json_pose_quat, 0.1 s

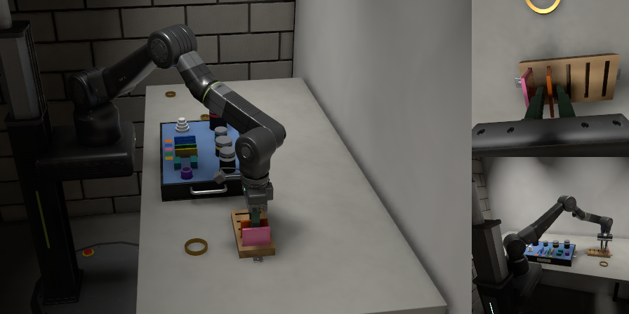R 499 -555 65, 0 0 -100, 0 100 0, 20. Base. Camera 314 -1698 903, 11 87 -49, 99 -13 -1
{"arm": {"position": [0.499, -0.555, 0.065], "rotation": [0.000, 0.001, 1.000, -0.001], "gripper": 0.020}, "base": [0.000, 0.000, 0.000]}

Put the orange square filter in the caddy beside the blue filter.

{"arm": {"rotation": [0.000, 0.001, 1.000, 0.000], "gripper": 0.000}}
